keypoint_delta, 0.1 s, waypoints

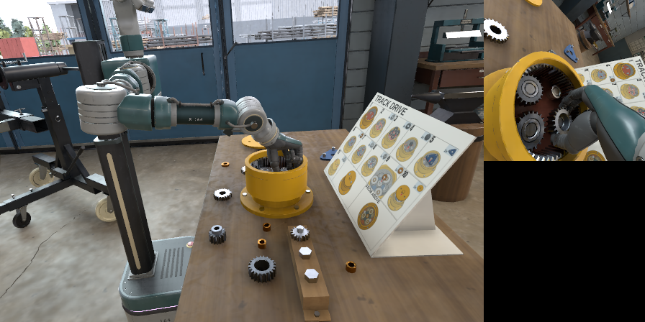R 106 367 721, 22 96 -18, 63 0 78, 45, tips 16 15 125, 25 74 126, 7 75 126, -10 43 56, -22 42 51. Base. Camera 453, -2 40 92, 100 6 0

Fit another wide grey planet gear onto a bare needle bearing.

R501499499510500510492499488t500529493i497483496m500485495r500500500l500500500 B500500500
